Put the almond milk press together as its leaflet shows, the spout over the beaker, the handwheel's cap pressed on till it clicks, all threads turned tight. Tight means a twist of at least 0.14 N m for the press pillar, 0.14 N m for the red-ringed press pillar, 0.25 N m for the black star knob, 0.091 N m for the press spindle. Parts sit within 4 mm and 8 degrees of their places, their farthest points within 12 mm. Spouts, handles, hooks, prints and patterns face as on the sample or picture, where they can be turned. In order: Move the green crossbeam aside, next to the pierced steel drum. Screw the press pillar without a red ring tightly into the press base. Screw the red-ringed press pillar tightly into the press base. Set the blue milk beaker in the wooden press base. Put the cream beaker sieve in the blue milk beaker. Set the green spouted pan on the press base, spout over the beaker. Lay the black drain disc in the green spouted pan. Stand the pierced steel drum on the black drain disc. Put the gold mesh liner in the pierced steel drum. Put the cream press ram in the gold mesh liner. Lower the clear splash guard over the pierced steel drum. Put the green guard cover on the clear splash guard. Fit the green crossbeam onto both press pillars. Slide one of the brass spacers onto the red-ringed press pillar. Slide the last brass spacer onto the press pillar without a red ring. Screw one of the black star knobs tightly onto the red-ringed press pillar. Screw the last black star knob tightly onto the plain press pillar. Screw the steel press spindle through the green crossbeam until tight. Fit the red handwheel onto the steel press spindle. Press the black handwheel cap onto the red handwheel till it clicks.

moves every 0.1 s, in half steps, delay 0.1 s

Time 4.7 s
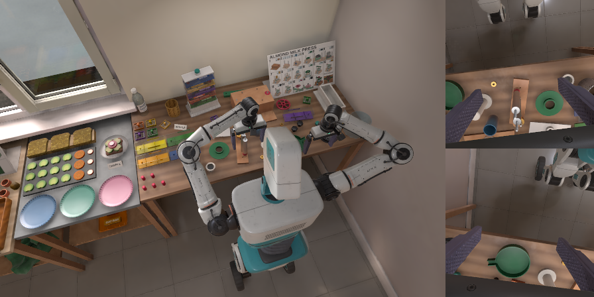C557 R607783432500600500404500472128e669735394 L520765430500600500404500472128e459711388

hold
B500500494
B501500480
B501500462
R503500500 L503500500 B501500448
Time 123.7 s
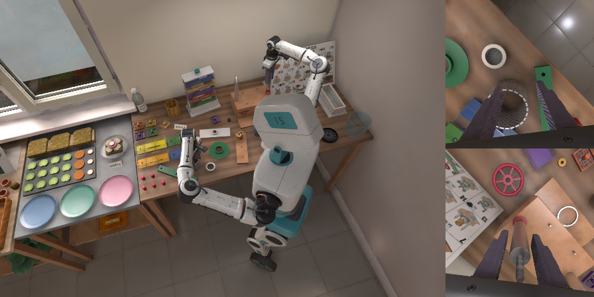C557 R561792566500600500441500419040e610719509 L450817435500600500463500407057e457742361

R501446499500494500500e495490494
R500440500500492500500e492488494
R500434500500492500500e485484492
R500430500499492499500e479480492
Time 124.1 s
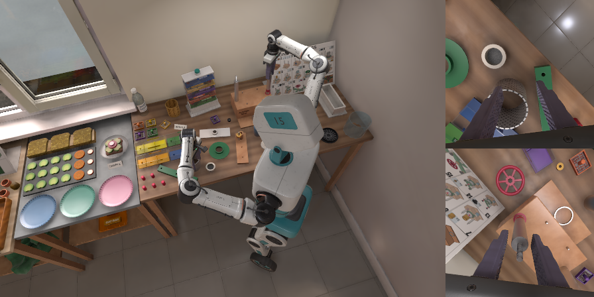C557 R561781566499600500445500417040e609717508 L450817435500600500463500407057e457742361

R499424499499490499500e476480492
R496424498500490500500
R479434498500488500500
R458454493500484500535
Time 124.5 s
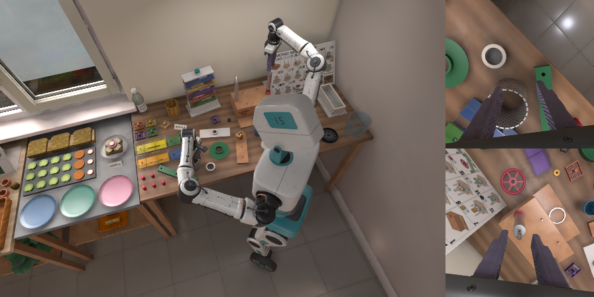C557 R561765566500600500451500413040e603712506 L450817435500600500463500407057e457742361

R446498474501470499500
R445540452501456499500
R460562436500446500500
R475568428499442501500
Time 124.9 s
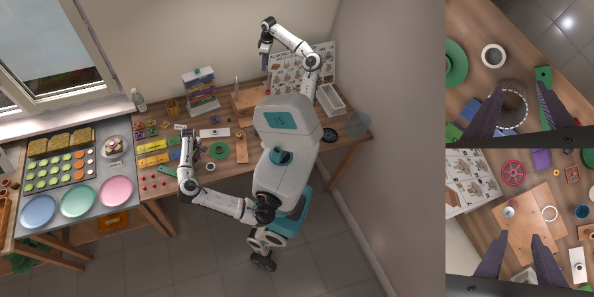C557 R550764560501600500471501404040e599710505 L450817435500600500463500407057e457742361

R483570423499442501500
R486570420499442501500e552532506
R491570419499442501500e545536510
R491568419499442501500e536536510
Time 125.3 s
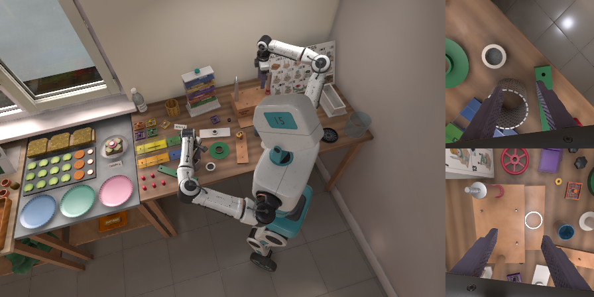C557 R545781542500600501521501402075e612717506 L450817435500600500463500407057e457742361

R494568419499442499500
R494570419499444499500
R493572422499444501500
R493572422499444501500
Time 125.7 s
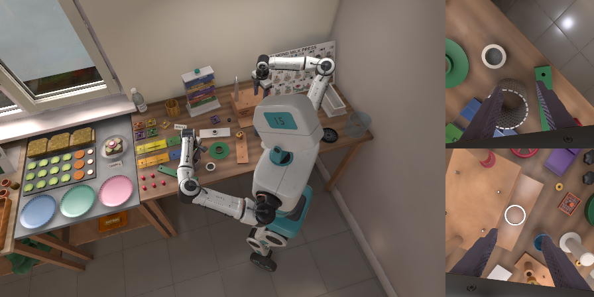C557 R544796524500600501560500420075e617723508 L450817435500600500463500407057e457742361

R493574425499446499500
R493576430499450499500
R495576445497460500500
R497570459499472501500
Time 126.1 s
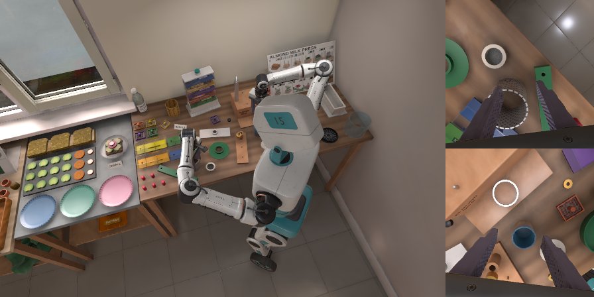C557 R542811510501600501585500447075e615727511 L450817435500600500463500407057e457742361

R499556479499486501500
R499538493
R500520500
hold
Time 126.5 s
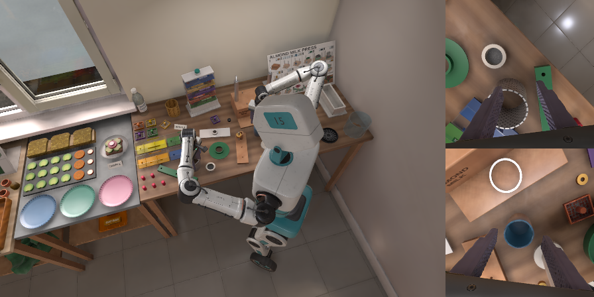C557 R542823504500600500591500459075e612731515 L450817435500600500463500407057e457742361

hold
hold
R499520501
R497540500
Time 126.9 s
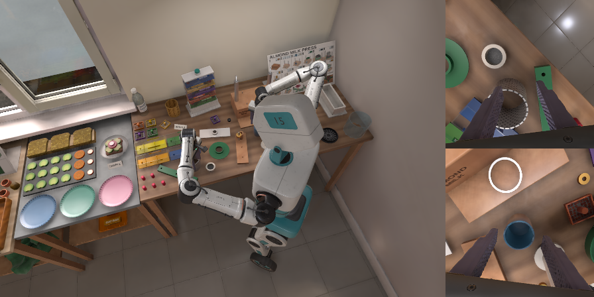C557 R542824504500600500591500458075e612732515 L450816435500600500463500407057e457742361

R497546500
R500538500
R500522500
R500508500
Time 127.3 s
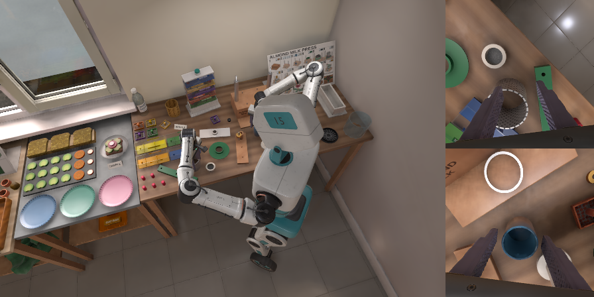C557 R542833504500600500591500458075e609735518 L450817435500600500463500407057e457742361

hold
R500500500500500500477
hold
hold
hold
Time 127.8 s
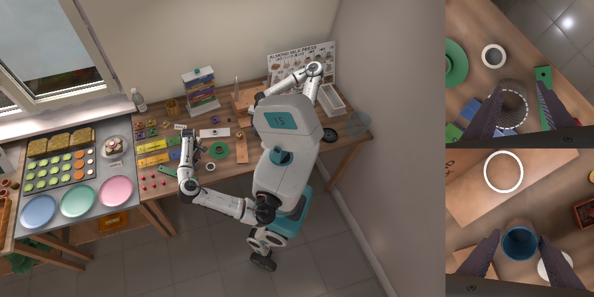C557 R542834504500600500591500458056e609735518 L450817435500600500463500407057e457742361

hold
hold
R500488500500500500496
R500474500
R500450506500496500500
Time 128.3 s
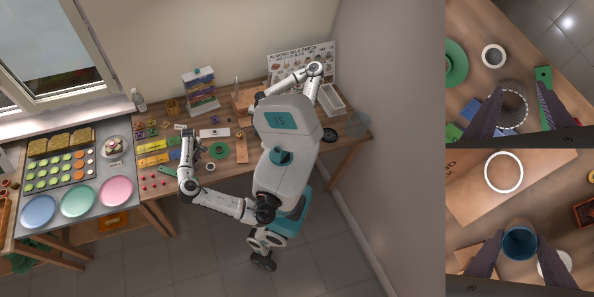C557 R542832504500600500591500458055e609735518 L450817435500600500463500407057e457742361

R501432513501490499500
R501426534501478499500
R501430554500462500500
R501446572500450500500
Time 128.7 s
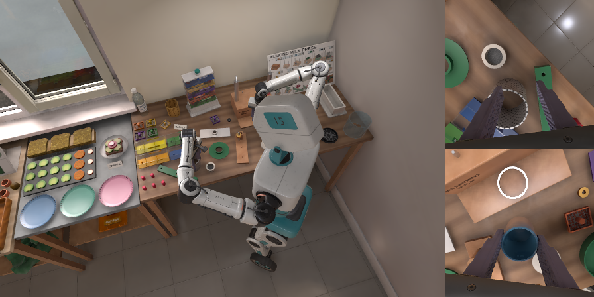C557 R542816511500600500597500474055e615732514 L450817435500600500463500407057e457742361

R504468584500442500500
R502500585501442499500
R501530578501446499500
R499554552501464499500
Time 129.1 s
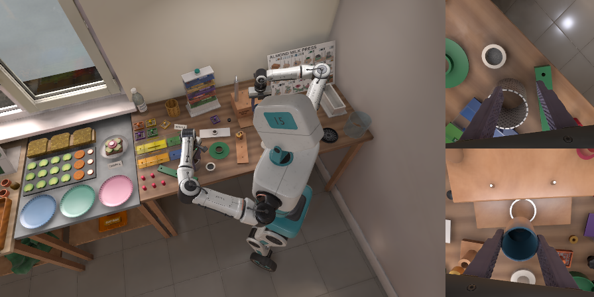C557 R542813527500600500599500511055e616736515 L450817435500600500463500407057e457742361

R500564524503482500500
R500554508
R499536501
R500518500
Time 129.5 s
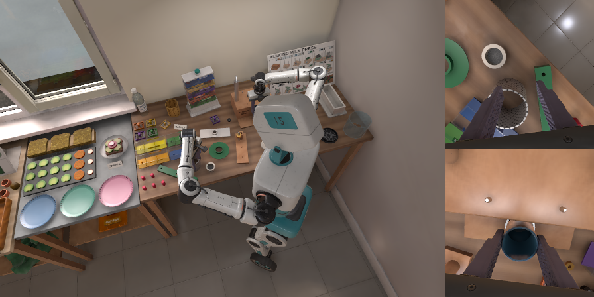C557 R542825532500600500597500524055e615742518 L450816435500600500463500407057e457742361

hold
hold
R499500499
R500502500
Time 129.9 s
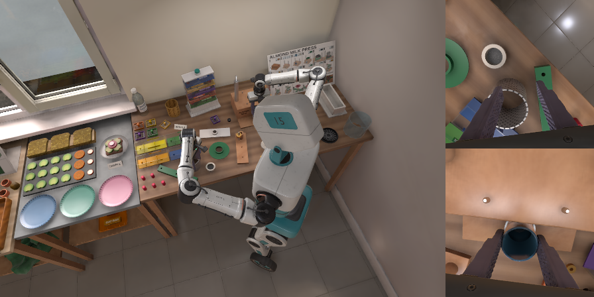C557 R542826532500600501597500524055e614743518 L450816435500600500463500407057e457742361

R501506499
R501506499
R501506499
R500506500
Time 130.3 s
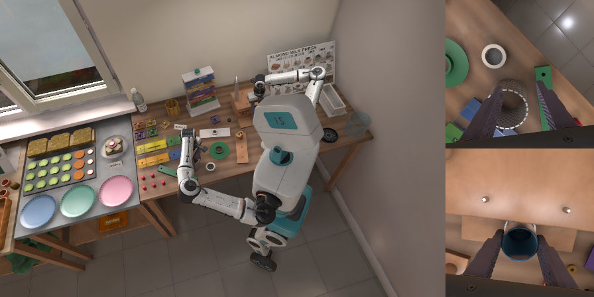C557 R542827532500600500597500524055e614744518 L450817435500600500463500407057e457742361

R500508500
R500510500
R500512500
R500510500499500501500
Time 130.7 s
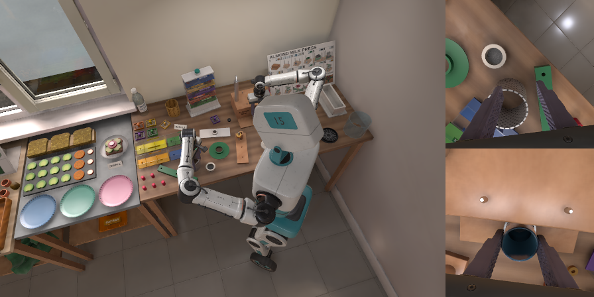C557 R542830532500600500597500524055e614745519 L450817435500600500463500407057e457742361

R500508500
R500506500500500500500
hold
hold
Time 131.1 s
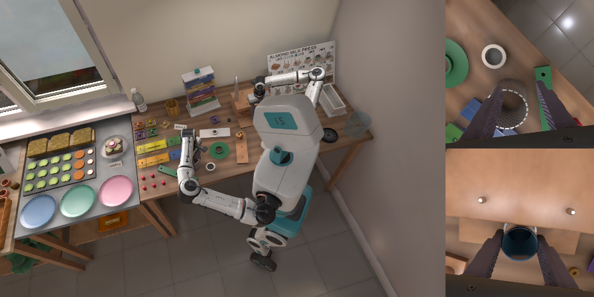C557 R542831532500600500597500524055e614745519 L450816435500600500463500407057e457742361

R500502500500500500515
R500500500
hold
hold
hold
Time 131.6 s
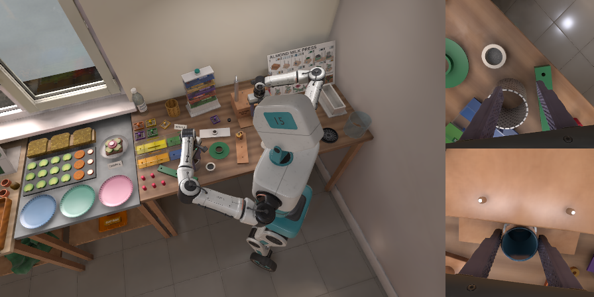C557 R542831532500600500597500524070e614745519 L450817435500600500463500407057e457742361

hold
hold
R500484500 L521506508500490500518
R500468500 L543516517500478500500
R500458500 L561528525500470500500
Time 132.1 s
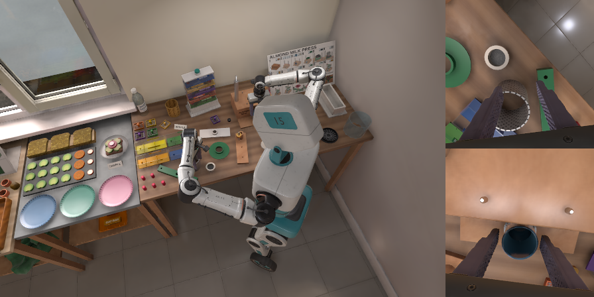C557 R542828532500600500597500524070e614745519 L453817436500600500468500405057e457742361

R499454499 L570540528500466500500
R486452485 L559550522500472500500
R473456468 L540554514500480500500e505516523
R457472453 L521548508501490499500e502516517
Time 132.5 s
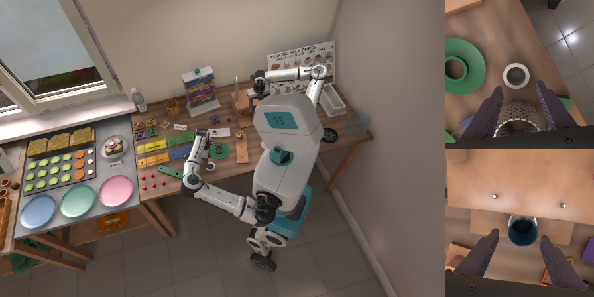C557 R540818530500600500597500524070e614740517 L466827441500600499489499401063e458744368

R446488441 L506536503
R442500437 L500520500
R446504441
R458504452
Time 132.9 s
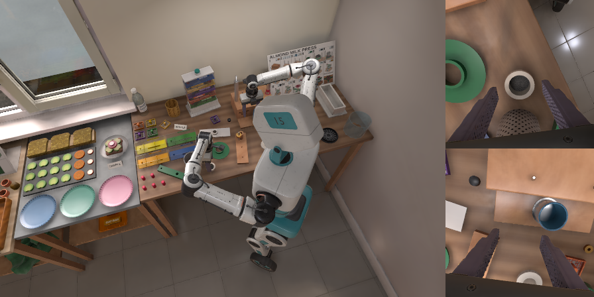C557 R529816517501600501597499524070e603730517 L467833442500600500492500400075e458747370

R470504468
R485502484
hold
R500500500 L500500500
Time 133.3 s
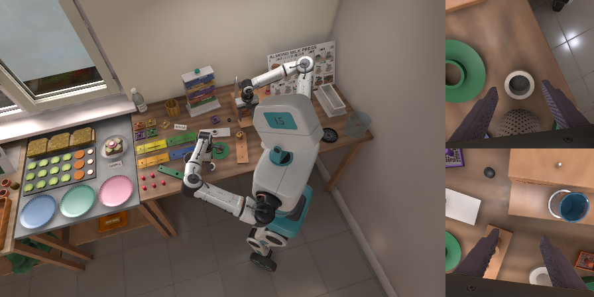C557 R524816511500600500597500524070e594724516 L467833442500600500492500400075e458747370

hold
L500504500
L500520500
L499536501
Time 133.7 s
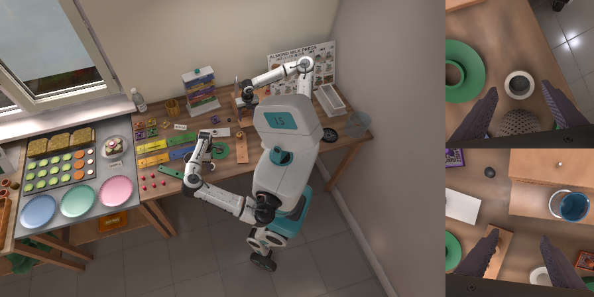C557 R524816511500600500597500524070e594724516 L467834442500600500492500400075e458748370

L500540500
L500534500
L500520500
hold
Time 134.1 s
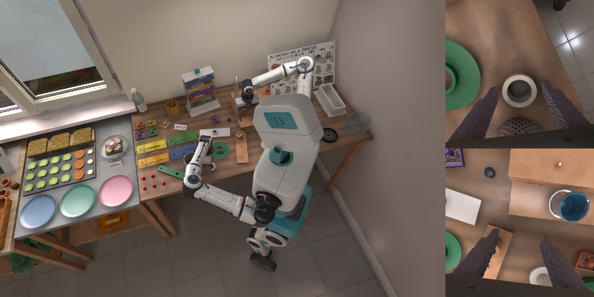C557 R524816511500600500597500524070e595724516 L467842442500600500491500400075e458752371

hold
L500500500501500501477
hold
hold
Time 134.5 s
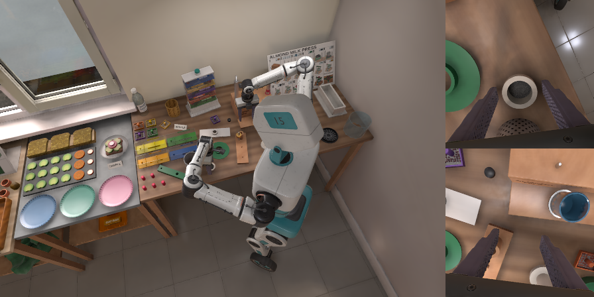C557 R524816511500600500597500524070e595724516 L467842442500600500491500400075e458752371

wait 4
L500500500500500500495
hold
hold
L500488500
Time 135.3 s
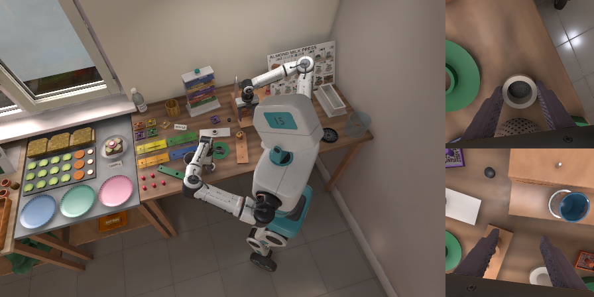C557 R524816511500600500597500524070e595724516 L467842442500600500491500400055e458752371

L499472499
L492450486500498500500e499466484
L487430468499496499500
L478422450499492499500
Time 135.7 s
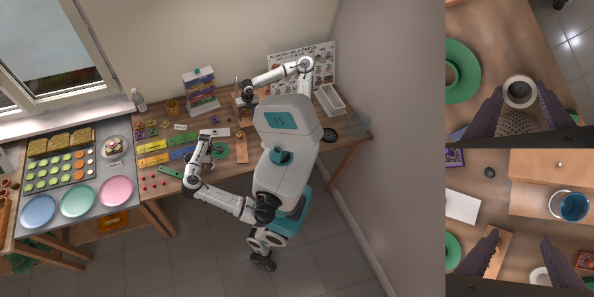C557 R524816511500600500597500524070e595724516 L466834440499600500492500400055e458749369

L472428434499490499500
L466434422500490500500
L464440419500490500500
L461452413497490500500e502474414
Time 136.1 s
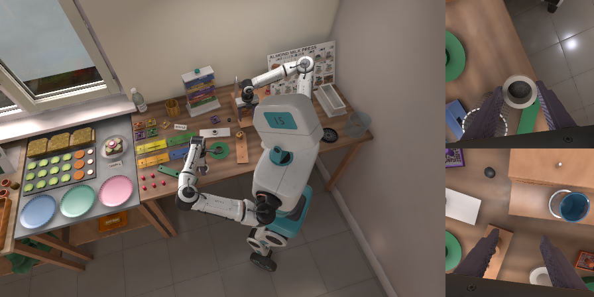C557 R524816511500600500597500524070e595724516 L459817423500600501501501400055e455739348

L460462409497488500500
L460470406497488500500
L457478403499488499500
L457486403499488499500
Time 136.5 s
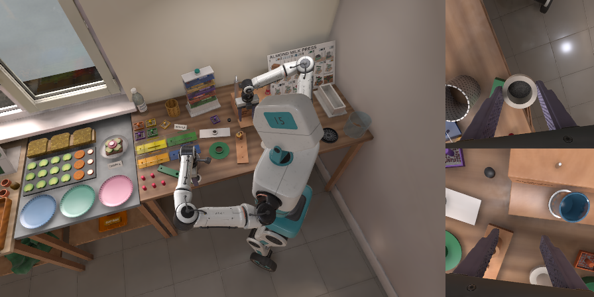C557 R524816511500600500597500524070e595724516 L451810405500600500508500400055e456737333

L459492408499488501500e520506422
L466496425499490501500
L477498448497492500500
L487500474
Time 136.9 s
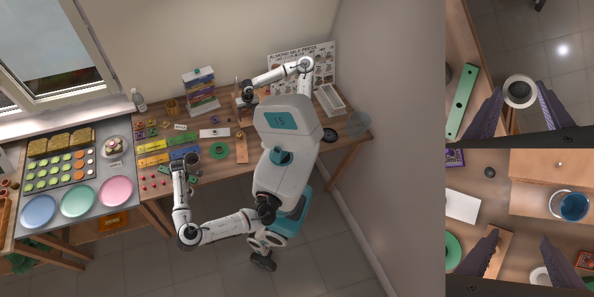C557 R524816511500600500597500524070e595724516 L443809387500600501516501401055e460739315

L496500493
L500500500500500500500
hold
hold
B500500497
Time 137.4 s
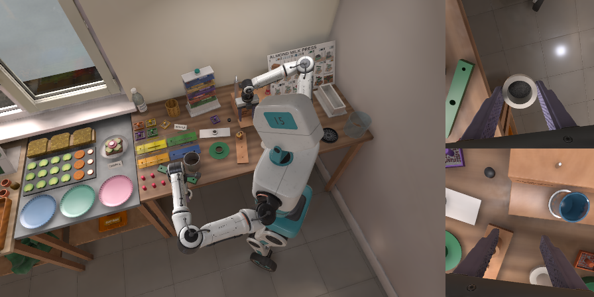C557 R524816511500600500597500524070e595724516 L442809385500600500517500402055e461740313

B500500491
B500500484
B500500477
B500500471
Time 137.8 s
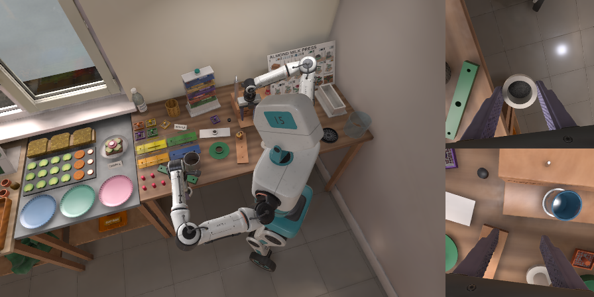C557 R528816513500600500598500521070e598724515 L441809389500600500514500401055e459740315

R501500501 B500500465
B501500459
L500500503 B501500454
L500500503 B500500448
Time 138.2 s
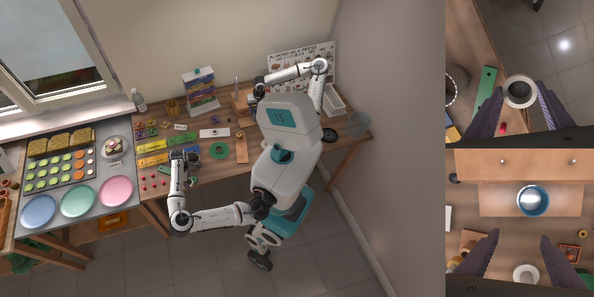C557 R544816517500600500600500507070e615725510 L442809406500600500501500400055e449740332

B500500443
R503500500 B500500439
B500500434
B501500430
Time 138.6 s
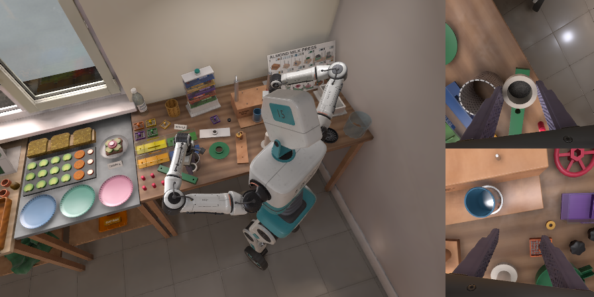C557 R565816520500600500600500491070e631725503 L447809426500600499485499401055e443740349

R501500499 B501500427
B501500424
L501500501 B500500421
B500500419
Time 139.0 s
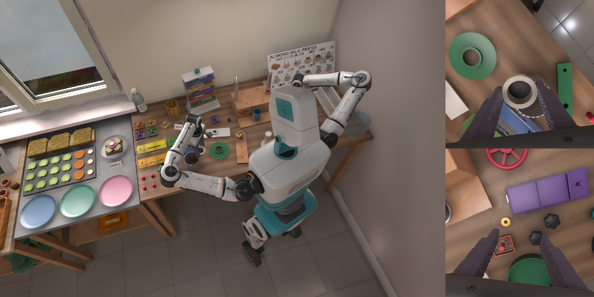C557 R595816517500600500595500469070e655725486 L458809453500600499463499407055e436740378

B500500418
B501500417
B501500416
B501500416
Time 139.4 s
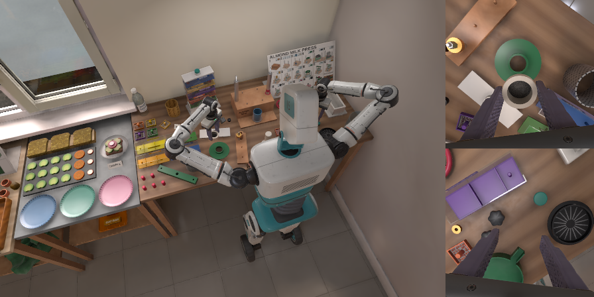C557 R626816506500600500584500446070e676725461 L477809479500600499441499419055e437740411

B500500417
B500500418
B501500420
B501500422
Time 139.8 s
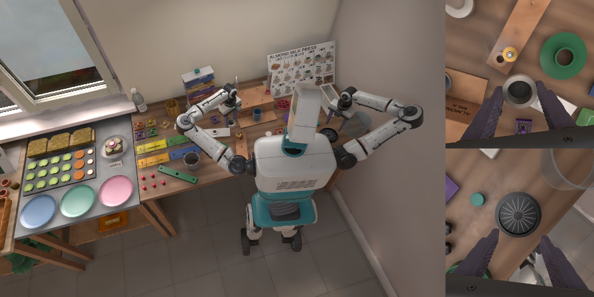C557 R656816485500600500566500425070e693725424 L506809501500600500420499439055e450740451

B500500424
L500498500501500499500 B500500427
L499498499 B501500431
B501500435
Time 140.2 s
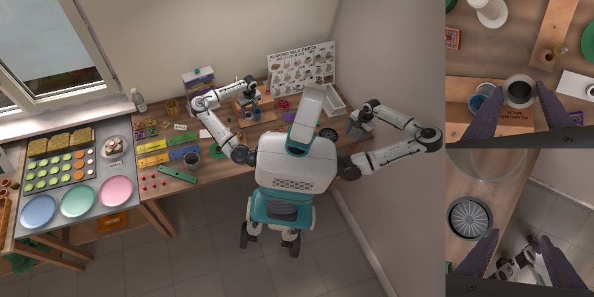C557 R673816466500600500549500413070e697725402 L529809511500600500410500456055e463740471

B500500439
B500500444
B500500449
R499500501 B501500454
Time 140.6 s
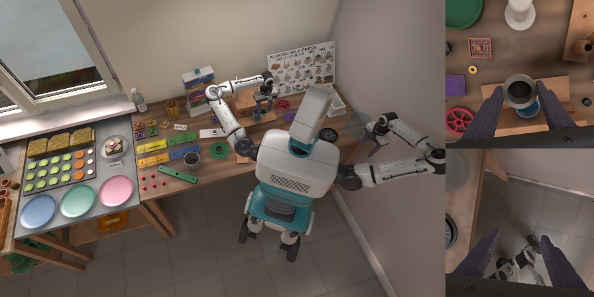C557 R685816446500600500533500406070e696725378 L552809516500600500404500473055e479740489

B501500460
B500500466
B500500472
L497500500 B500500478
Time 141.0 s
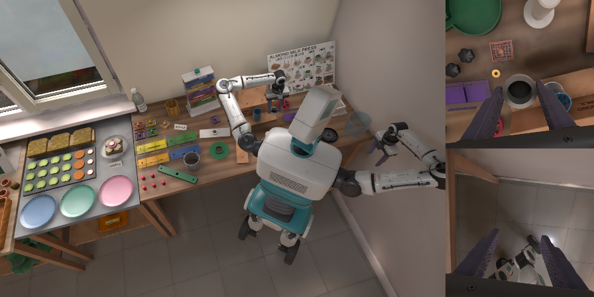C557 R691817432500600500521500402070e694725362 L567809518500600500401500485055e492740500

R500500503 B500500485
L497500500 B500500492
hold
hold
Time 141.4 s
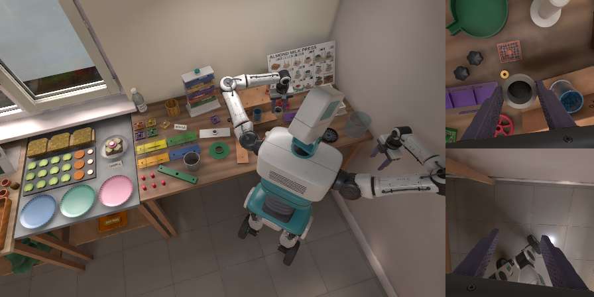C557 R692816428500600500518500402070e692724357 L571809518500600500401500489055e497740503

hold
hold
L480500510500498500500
L457500521500494500500
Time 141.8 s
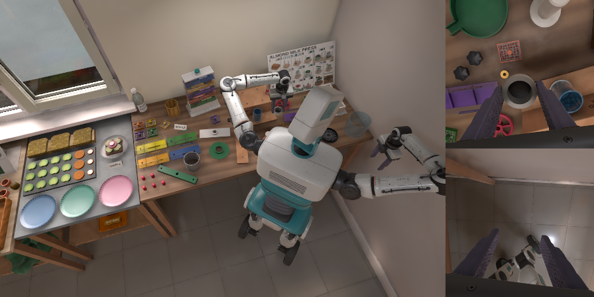C557 R692816428500600500518500402070e692724357 L571809518500600500401500489055e497740503

L435500533500492500500
L422502539500490500500
L416506542500488500500
L418514540500490503500
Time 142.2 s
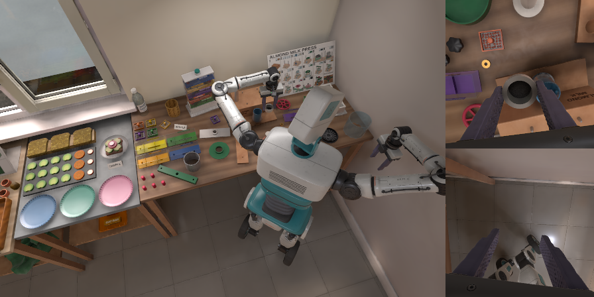C557 R692817428500600500518500402070e692724357 L556809525501600500402501482055e487744499

L432528533500492503500e463518480
L451538523501494501500e471516483
L474538513e483514491
L493532504
